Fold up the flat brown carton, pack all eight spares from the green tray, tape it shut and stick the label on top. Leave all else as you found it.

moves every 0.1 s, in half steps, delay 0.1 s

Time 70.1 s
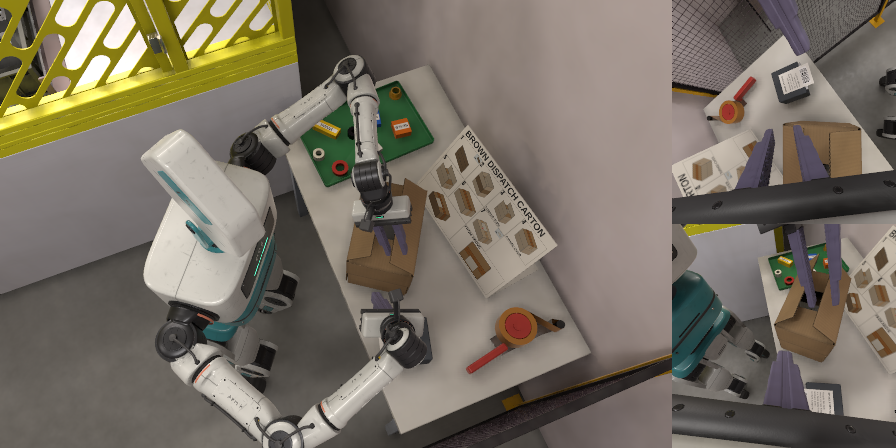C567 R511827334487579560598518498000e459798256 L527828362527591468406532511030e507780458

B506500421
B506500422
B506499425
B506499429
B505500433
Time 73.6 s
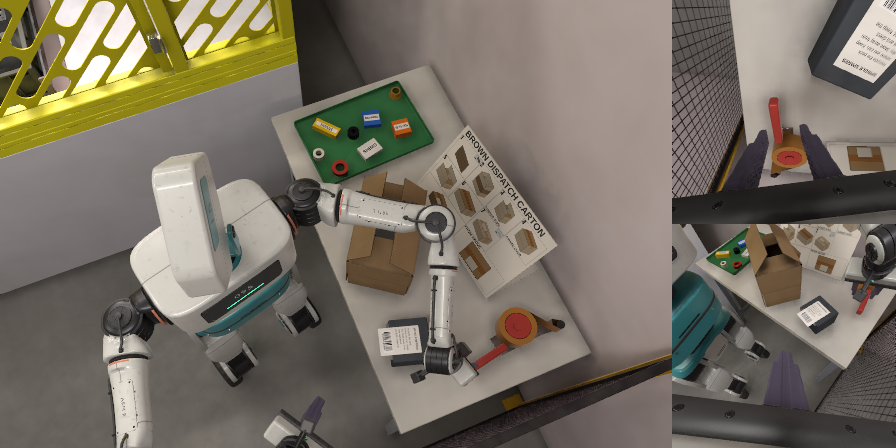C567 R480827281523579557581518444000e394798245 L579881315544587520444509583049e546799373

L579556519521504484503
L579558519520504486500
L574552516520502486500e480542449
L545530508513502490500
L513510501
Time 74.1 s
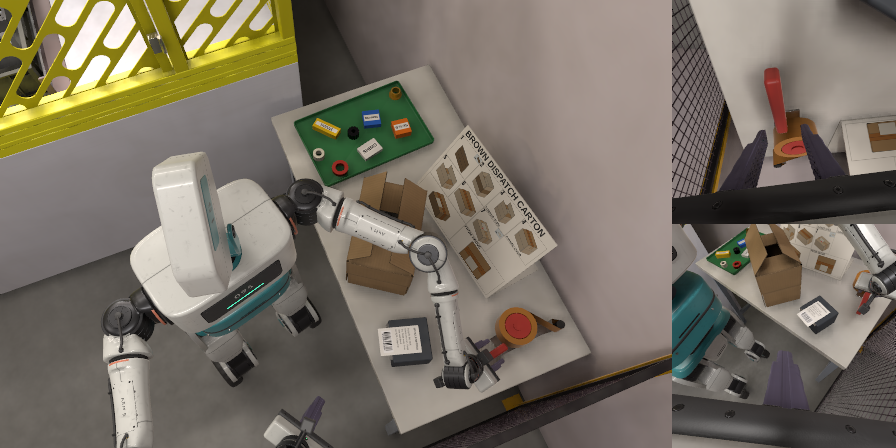C567 R480827281523579557581518444000e394798245 L598894320554576535447499585052e542809361

hold
L500500500
hold
hold
hold
L513530507
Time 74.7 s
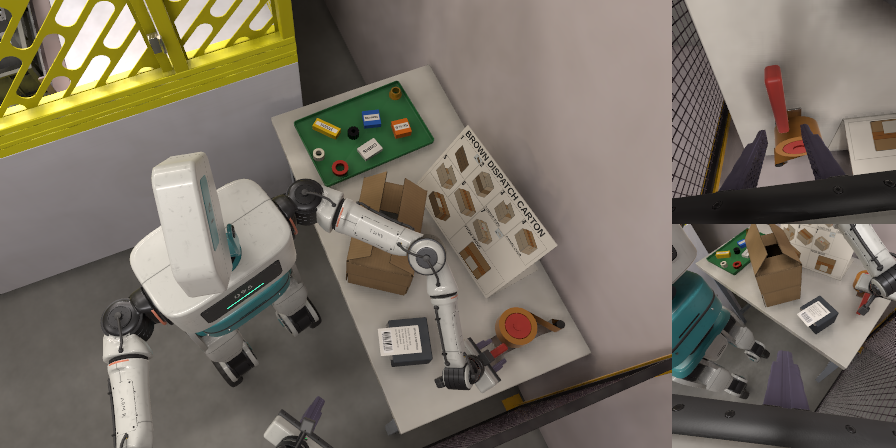C567 R480827281523579557581518444000e394798245 L598894320555576534447500585052e542809361

L528558514
L530556515
L524538512
L520530511
L519528513
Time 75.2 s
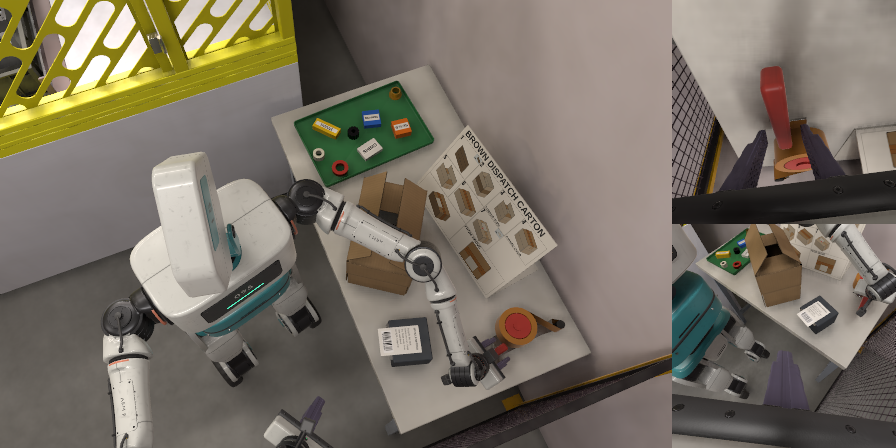C567 R480827281523579557581518444000e394798245 L605907324554576535447500585052e540818359

L511518508
L504506501
hold
L500500500500500500483
hold
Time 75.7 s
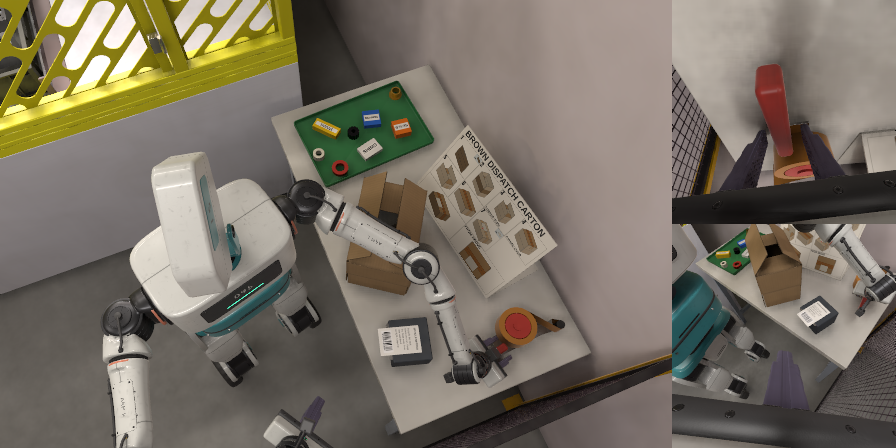C567 R480827281523579557581518444000e394798245 L607909325555576534447500585052e540820359

hold
hold
L500500500500500500482
hold
hold
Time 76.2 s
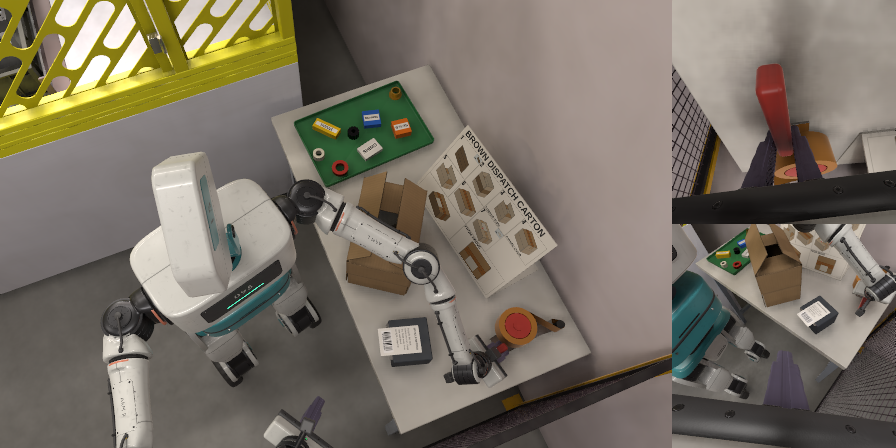C567 R480827281523579557581518444000e394798245 L607909325555576534447500585022e540820359

hold
L500500500500500500490
L500500500500500500490
L500498500500500500490
L500488500
L500474500
L500452500
L499434499e513458510
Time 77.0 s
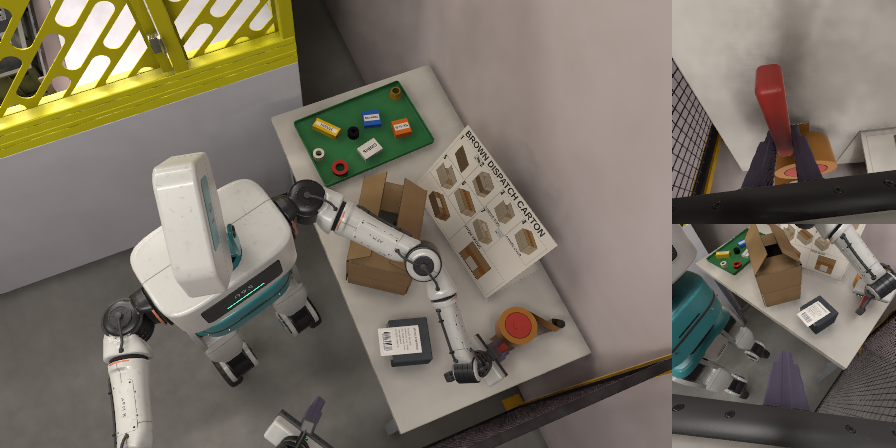C567 R480827281523579557581518444000e394798245 L607906325554577533447500585022e542816362

L500430500e510452513
L500436500
L500460503
hold
hold
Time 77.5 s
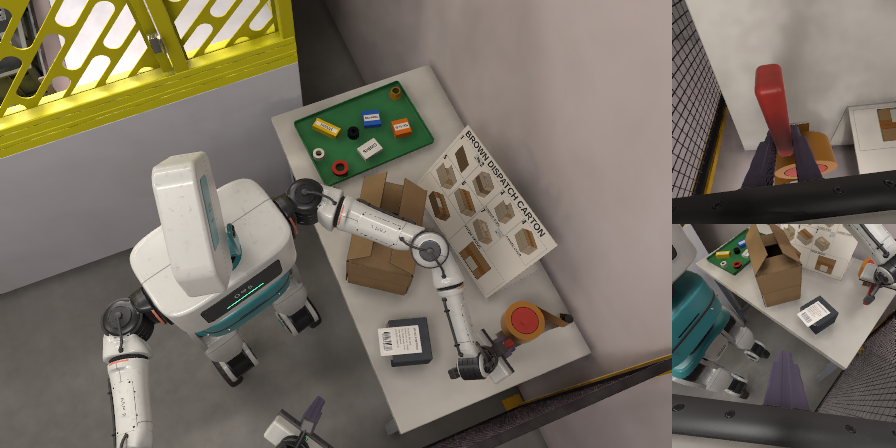C567 R480827281523579557581518444000e394798245 L607892325554577533447500585022e544808365

hold
L479460493
L457424489
L449410486
L449414486e499450507
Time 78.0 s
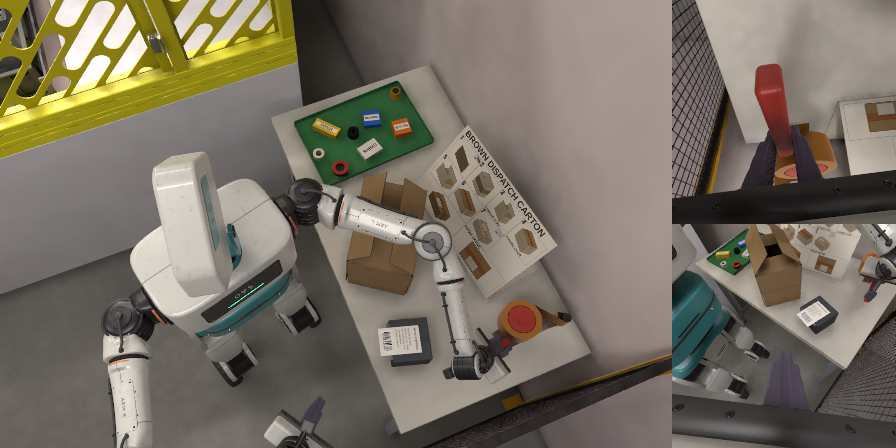C567 R480827281523579557581518444000e394798245 L599879323555577533447501585022e545801368

L450414488e496448504
L450414488
L450412488
L449412486
L448414488
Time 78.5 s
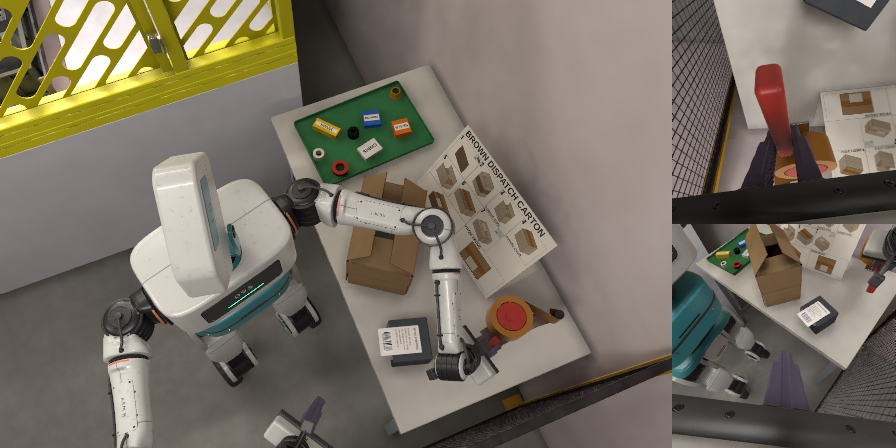C567 R480827281523579557581518444000e394798245 L586856319555577533447501585022e544788370

L449414486
L449414486e483456489
L449414486e476444485
L449414486e469436483
L453420488e464434485
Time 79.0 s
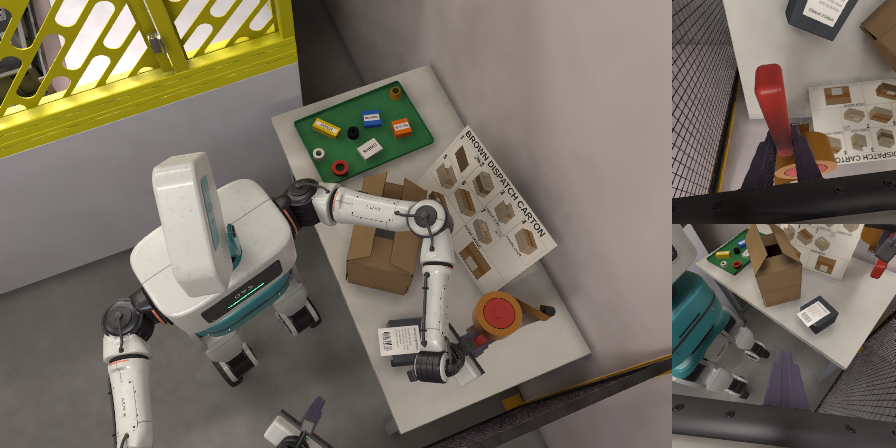C567 R480827281523579557581518444000e394798245 L572833316554577533447500585022e539775368

L470448493e476458490
Le490486496
hold
hold
hold
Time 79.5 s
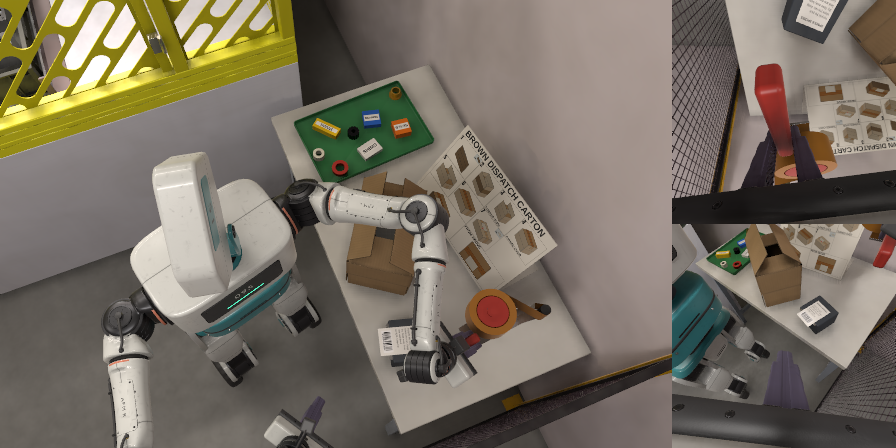C567 R480827281523579557581518444000e394798245 L568827315554577534447500585022e536769367

L499496501503500497500 B500500504
B499500512
B499500520
B499500528
B498500535
